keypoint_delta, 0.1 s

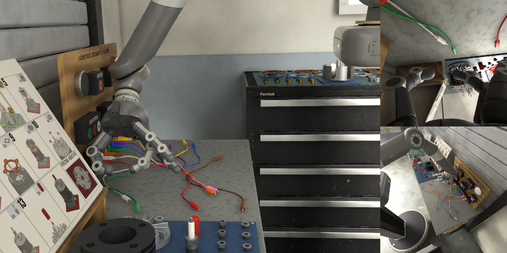R -167 331 915, -3 75 -66, 98 -13 -18, 38, tips 0 -32 158, 30 123 159, 0 30 160, -30 125 157. Base. Camera 411, -1 24 97, 100 3 0

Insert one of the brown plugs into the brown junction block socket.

R500502501505500500496500501t500500500i500502498m500500500r500500500 B500500500
